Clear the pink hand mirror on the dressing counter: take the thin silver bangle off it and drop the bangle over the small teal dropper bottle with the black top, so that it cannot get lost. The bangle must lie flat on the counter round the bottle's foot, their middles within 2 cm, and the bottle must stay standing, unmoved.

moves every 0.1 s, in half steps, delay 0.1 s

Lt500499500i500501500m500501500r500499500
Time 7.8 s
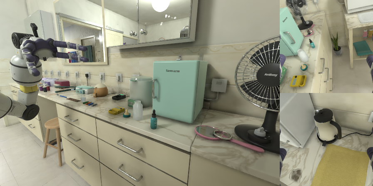C513 R449472110583555493481515403202t529383735i529616735m471616735r471384735e306490049 L412492394584530456448524418202t529617735i529383734m471383734r471617734e300575452

L511504495t500488500i500512500m500512500r500488500
L529510486497502501500i500512500m500512500r500488500
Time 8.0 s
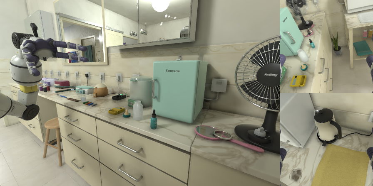C513 R449472110583555493481515403202t529383735i529616735m471616735r471384735e306490049 L412492394584530456448524418202t529616735i529384735m471384735r471616735e300575452

L551516474493502503500t500490500i500511500m500511500r500489500
L569522467492504504500t500494500i500511500m500511500r500489500
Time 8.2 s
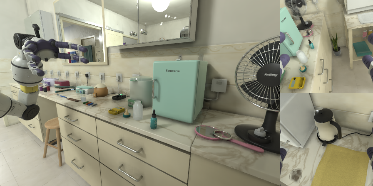C513 R449472110583555492481515403202t529383735i529616735m471616735r471384735e306490049 L416493392584531455447523418185t529605735i529395735m471395735r471605735e301575452

L581526463492504502500t500495500i500511500m500511500r500489500
L587528460490504500500t500495500i500511500m500511500r500489500
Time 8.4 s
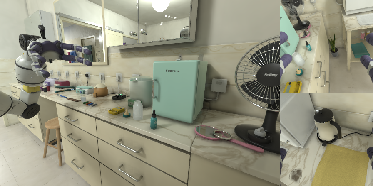C513 R449472110583555492481515403202t529383735i529616735m471616735r471384735e306489049 L424495388582531452445519418174t529601735i529402735m471402735r471598735e301572453

L591530463489504502500t500493500i500511500m500511500r500489500e509474516
L592530464489504502500t500492500i500511500m500511500r500489500e511464520
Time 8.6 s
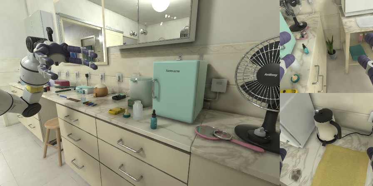C513 R449472110583555492481515403202t529383735i529616735m471616735r471384735e306489049 L433498384581530450444516419164t529598735i529408735m471408735r471591735e303569455

L596532466490502500500t500491500i500511500m500511500r500489500
L593532469490502500500t500491500i500511500m500511500r500489500
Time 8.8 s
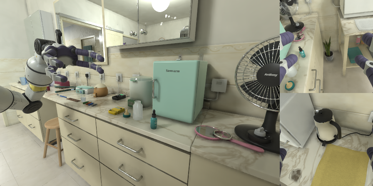C513 R449472110583555492481515403202t529383735i529616735m471616735r471384735e306489049 L444502380579530447442511420151t529592735i529416735m471416735r471584735e304564458

L592530471490502500500t500491500i500512500m500512500r500489500
L591530473490502500500t500491500i500512500m500512500r500488500
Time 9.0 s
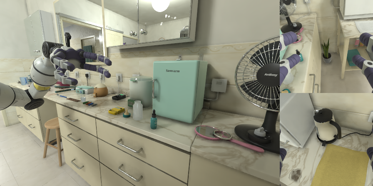C513 R449472110583555492481515403202t529383735i529616735m471616735r471384735e306489049 L454505376578530445440508420138t529586735i529423735m471423735r471577735e307558461

L586528476490502500500t500491500i500512500m500512500r500488500e533452520
L577524480491502499500t500491500i500512500m500512500r500488500e534462514
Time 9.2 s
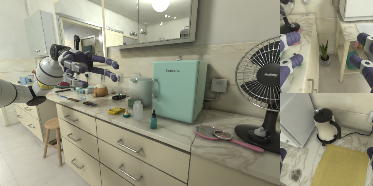C513 R449472110583555492481515403202t529383735i529616735m471616735r471384735e306489049 L464508373577529443439504421124t529580735i529430735m471430735r471570735e311552464

L569522484493502500500t500490500i500512500m500512500r500488500e547494503
L571522485492502502500t500490500i500511500m500511500r500488500
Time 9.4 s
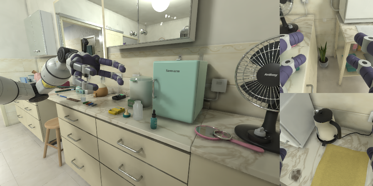C513 R449472110583555492481515403202t529383735i529616735m471616735r471384735e306489049 L471511371576528441438502422111t529574735i529438735m471438735r471563735e315547465

L582526486492502502500t500489500i500505500m500505500r500495500
L586528484493498503500t500489500i500504500m500504500r500496500
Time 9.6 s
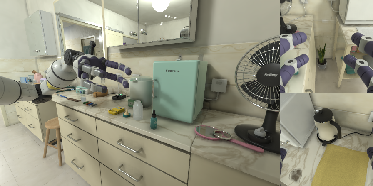C513 R449472110583555492481515403202t529383735i529616735m471616735r471384735e306489049 L479513369575527439437499422097t529567735i529444735m471444735r471555735e322549464

L587528482494492508500t500488500
L588526480498484513500t500497499i500508499m500508499r500492499
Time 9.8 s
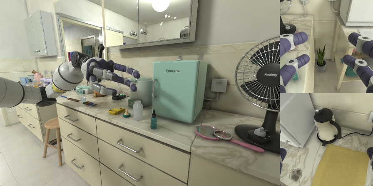C513 R449472110583555492481515403202t529383735i529616735m471616735r471384735e306489049 L488516367574527438437496422088t529559735i529446735m471446735r471554735e332554462

L587526482502476518500t500498500i500501500m500501500r500499500
L581520485504470519500t500497500e602498470
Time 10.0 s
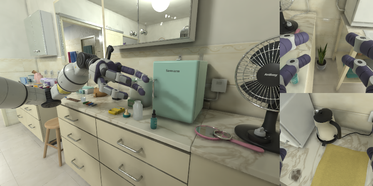C513 R449472110583555492481515403202t529383735i529616735m471616735r471384735e306489049 L498520365576531442442492419081t529556734i529450734m471450734r471550734e342555459

L582520486505468521500
L587524486506468523500
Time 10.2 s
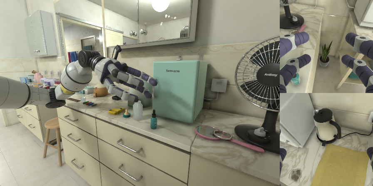C513 R449472110583555492481515403202t529383735i529616735m471616735r471384735e306489049 L507522364579538451451489413081t529554735i529448735m471448735r471552735e352555456

L586522488507468522500
L587520486507468522500
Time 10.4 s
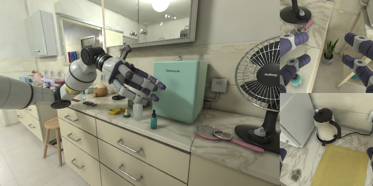C513 R449472110583555492481514403202t529383735i529616735m471616735r471384735e306489049 L516525363580545460462486409080t529553735i529447735m471447735r471553735e365555452

L586522488505468521500
L587522489504468522500
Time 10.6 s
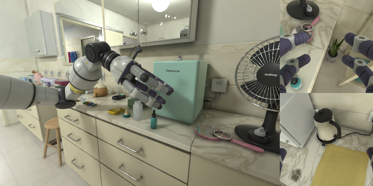C513 R449472110583555492481514403202t529383735i529616735m471616735r471384735e306489049 L525528362580552470473485405080t529553735i529447735m471447735r471553735e377553446

L588522492507470522500
L592522490507470522500
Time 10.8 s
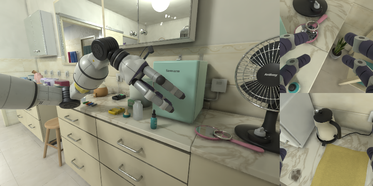C513 R449472110583555492481514403202t529383735i529616735m471616735r471384735e306489049 L534531362578559478485485402080t529553735i529447735m471447735r471553735e388550439

L591524491507470522500
L589524493507470522500
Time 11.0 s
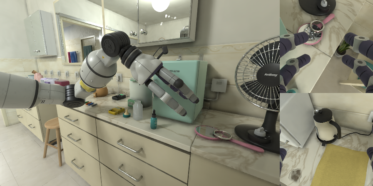C513 R449472110583555492481514403202t529383735i529616735m471616735r471384735e306489049 L544534361574566487496486401080t529553735i529447735m471447735r471553735e400545431

L589522497505470521500
L592522497506470519500
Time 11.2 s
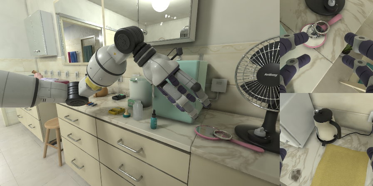C513 R449472110583555492481514403202t529383735i529616735m471616735r471384735e306489049 L553537361568573496507488401080t529553735i529447735m471447735r471553735e410540422

L593524498508468520500
L590522499508470520500
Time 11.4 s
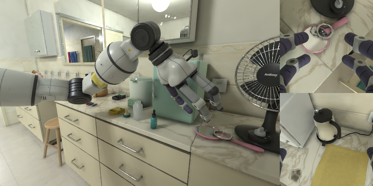C513 R449472110583555492481514403202t529383735i529616735m471616735r471384735e306489049 L563540362562578504518490402080t529553735i529447735m471447735r471553735e419534412

L583520499506474516500
L574516502507476512500
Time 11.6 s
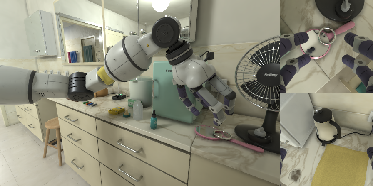C513 R449472110583555492481514403202t529383735i529616735m471616735r471384735e306489049 L572543362554584511529494404080t529553735i529447735m471447735r471553735e428526400

L558514501507480507500
L546510500507486504500
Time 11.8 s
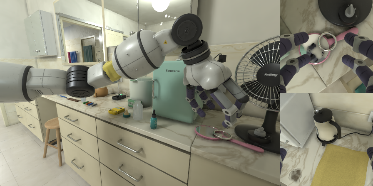C513 R449472110583555492481514403202t529383735i529616735m471616735r471384735e306489049 L579545362547587516536497407080t529553735i529447735m471447735r471553735e434518387

L526504501504492501500
hold
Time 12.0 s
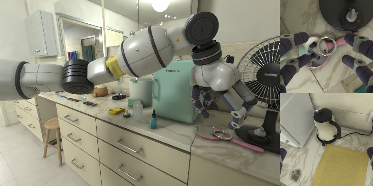C513 R449472110583555492481515403202t529383735i529616735m471616735r471384735e306489049 L583546362544588519540500408080t529553735i529447735m471447735r471553735e438512377

hold
L501500498
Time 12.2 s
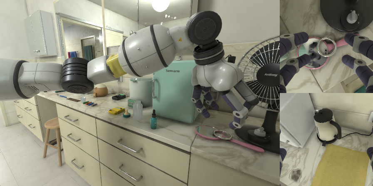C513 R449472110583555492481515403202t529383735i529616735m471616735r471384735e306489049 L583546363544587520541500409080t529553735i529447735m471447735r471553735e438510375

L503504499t500495500i500505500m500505500r500495500
L508512503
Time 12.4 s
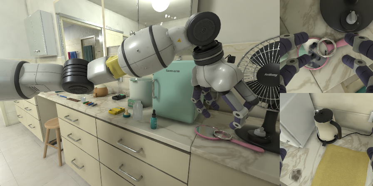C513 R449472110583555492481515403202t529383735i529616735m471616735r471384735e306490049 L584546362545587520541500409079t529552735i529447735m471447735r471553735e438511376

L517522507t500495500i500505500m500505500r500495500
L528536512t500497499i500504499m500504499r500496499
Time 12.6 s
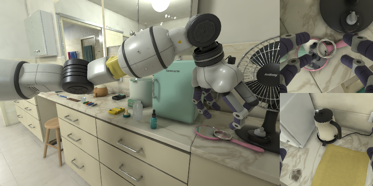C513 R449472110583555492481515403202t529383735i529616735m471616735r471384735e305490049 L585548363545587520541500409072t529548735i529451735m471451735r471549735e438511376

L534544514501500498500t500493498i500510498m500510498r500490498
L530546513t500498500i500503500m500503500r500497500
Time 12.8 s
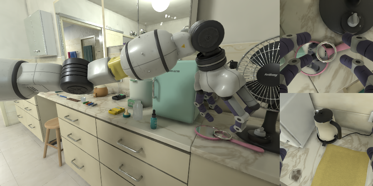C513 R449472110583555492481515403202t529383735i529616735m471616735r471384735e306489049 L588552364545587520541500409067t529546734i529454734m471454734r471546734e439510373

L522544507t500501501i500499501m500499501r500501501
L514534505i500496501m500496501r500504501
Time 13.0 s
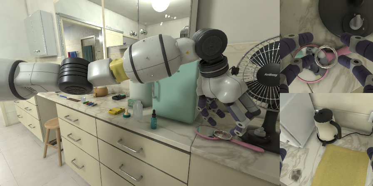C513 R449472110583555492481515403202t529383735i529616735m471616735r471384735e306489049 L591557365545587520541500409061t529544734i529457734m471457734r471543734e440510369

L508524503
L503512499
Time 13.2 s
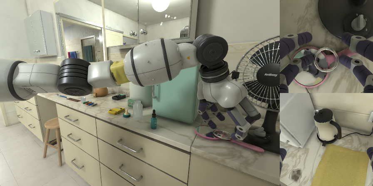C513 R449472110583555492481515403202t529383735i529616735m471616735r471384735e306489049 L592561366545587520541500409065t529545735i529455735m471455735r471545735e440511367

L501506498
hold
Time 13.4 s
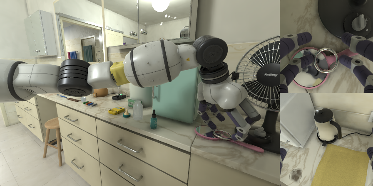C513 R449472110583555492481515403202t529383735i529616735m471616735r471384735e306489049 L592561366546587521541500409065t529545735i529455735m471455734r471546735e440512368

hold
L502504501t500489500i500511500m500510501r500489500
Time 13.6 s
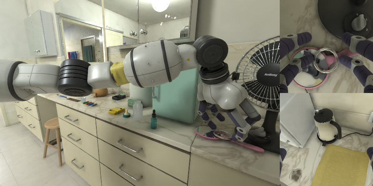C513 R449472110583555493481515403202t529383735i529616735m471616735r471384735e306490049 L592561366545587521541501409065t529545735i529454735m471455734r471546735e440512367

L503502499t500488500i500512500m500511500r500488500
L501500498t500498499i500503499m500503499r500497499
